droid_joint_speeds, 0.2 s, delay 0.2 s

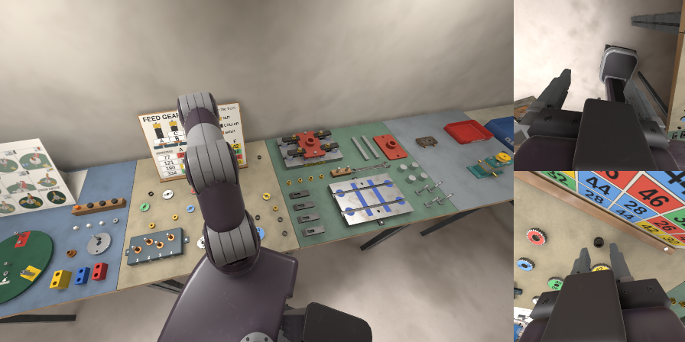R joints 54 42 33 80 1 25 -31, 304 -526 54, 1 0 -100, -40 -92 0, 36. L joints 18 16 6 126 0 33 -18, 357 282 237, 0 0 -100, 0 -100 0, 94. Torso joints 820. Base. Head -72 54. Camera -36 -71 826, 18 -55 -81, -95 -30 0

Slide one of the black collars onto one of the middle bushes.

[0.00, 0.06, 0.01, -0.03, 0.00, -0.03, 0.00, 0.62, 0.00, 0.00, 0.00, 0.00, 0.00, 0.00, 0.00, 0.00, 0.000, 0.000, 0.000, 0.00, 0.00, 0.00]
